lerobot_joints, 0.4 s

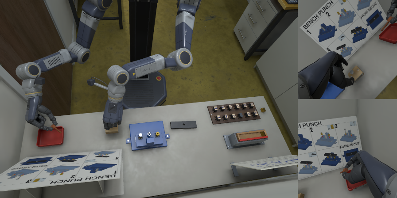R joints 42 43 -12 74 44 -71 15, 631 -391 124, 36 57 -74, 88 -47 6, 5, tips 15 32 124, 16 58 125, 7 46 63, -10 43 56, -22 42 51. L joints -15 71 -62 53 31 -73 55, 598 -156 94, -1 -7 -100, -99 15 0, 29, tips 15 -17 124, 15 -78 125, 6 -44 74, -10 -40 66, -21 -39 59. Torso joints 528. Base. Camera 911 -50 900, -47 8 -88, 3 100 7
{"right_j1.pos": 41.6, "right_j2.pos": 42.9, "right_j3.pos": -11.9, "right_j4.pos": 73.8, "right_j5.pos": 43.8, "right_j6.pos": -70.9, "right_j7.pos": 15.0, "right_grip.pos": 5, "right_thumb_x.pos": 14.9, "right_thumb_y.pos": 32.3, "right_thumb_z.pos": 124.3, "right_index_x.pos": 15.9, "right_index_y.pos": 57.9, "right_index_z.pos": 125.0, "right_middle_x.pos": 6.8, "right_middle_y.pos": 45.6, "right_middle_z.pos": 62.7, "right_ring_x.pos": -9.8, "right_ring_y.pos": 42.9, "right_ring_z.pos": 55.8, "right_little_x.pos": -21.7, "right_little_y.pos": 41.7, "right_little_z.pos": 50.9, "left_j1.pos": -14.7, "left_j2.pos": 71.3, "left_j3.pos": -62.3, "left_j4.pos": 52.9, "left_j5.pos": 31.0, "left_j6.pos": -73.3, "left_j7.pos": 54.8, "left_grip.pos": 30, "left_thumb_x.pos": 15.2, "left_thumb_y.pos": -16.8, "left_thumb_z.pos": 124.4, "left_index_x.pos": 14.6, "left_index_y.pos": -77.8, "left_index_z.pos": 125.4, "left_middle_x.pos": 6.4, "left_middle_y.pos": -43.6, "left_middle_z.pos": 73.9, "left_ring_x.pos": -9.8, "left_ring_y.pos": -40.3, "left_ring_z.pos": 66.4, "left_little_x.pos": -21.1, "left_little_y.pos": -39.5, "left_little_z.pos": 59.4, "t1.pos": 527.8, "forward.pos": 0.0, "left.pos": 0.0, "turn_left.pos": 0.0}

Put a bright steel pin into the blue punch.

{"right_j1.pos": 44.1, "right_j2.pos": 43.5, "right_j3.pos": -6.8, "right_j4.pos": 64.3, "right_j5.pos": 46.6, "right_j6.pos": -65.1, "right_j7.pos": 13.5, "right_grip.pos": 0, "right_thumb_x.pos": 17.0, "right_thumb_y.pos": 43.7, "right_thumb_z.pos": 121.2, "right_index_x.pos": 17.7, "right_index_y.pos": 47.4, "right_index_z.pos": 121.2, "right_middle_x.pos": 6.8, "right_middle_y.pos": 45.6, "right_middle_z.pos": 62.5, "right_ring_x.pos": -9.9, "right_ring_y.pos": 43.2, "right_ring_z.pos": 55.6, "right_little_x.pos": -21.4, "right_little_y.pos": 41.7, "right_little_z.pos": 50.9, "left_j1.pos": -14.4, "left_j2.pos": 71.2, "left_j3.pos": -62.3, "left_j4.pos": 53.3, "left_j5.pos": 30.9, "left_j6.pos": -73.2, "left_j7.pos": 54.9, "left_grip.pos": 30, "left_thumb_x.pos": 14.5, "left_thumb_y.pos": -17.1, "left_thumb_z.pos": 124.7, "left_index_x.pos": 14.3, "left_index_y.pos": -77.4, "left_index_z.pos": 124.8, "left_middle_x.pos": 6.4, "left_middle_y.pos": -44.0, "left_middle_z.pos": 73.4, "left_ring_x.pos": -9.8, "left_ring_y.pos": -40.3, "left_ring_z.pos": 66.4, "left_little_x.pos": -21.7, "left_little_y.pos": -39.5, "left_little_z.pos": 58.8, "t1.pos": 527.8, "forward.pos": 0.1, "left.pos": 0.0, "turn_left.pos": 0.0}
